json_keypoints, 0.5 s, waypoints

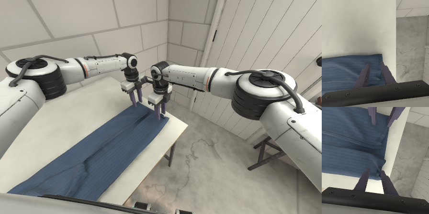R 533 67 45, 0 0 -100, 88 -47 0, 41. L 612 223 42, 0 0 -100, 88 -47 0, 39. Base. Head 8 46. Camera 150 11 503, 69 10 -72, 14 -99 0
{"right": {"points": [533.1, 66.8, 165.0, 506.0, 81.1, 45.1, 559.5, 52.3, 45.0]}, "left": {"points": [612.4, 223.4, 162.0, 637.8, 209.7, 41.9, 586.1, 237.3, 42.1]}, "base": [0.0, 0.0, 0.000], "head": [0.141, 0.799]}

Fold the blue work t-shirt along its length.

{"right": {"points": [528.2, 70.1, 165.0, 501.5, 84.5, 45.0, 555.0, 55.7, 45.0]}, "left": {"points": [607.7, 225.8, 162.1, 633.3, 211.8, 42.0, 581.6, 239.4, 42.1]}, "base": [0.1, 0.0, 0.000], "head": [0.142, 0.799]}
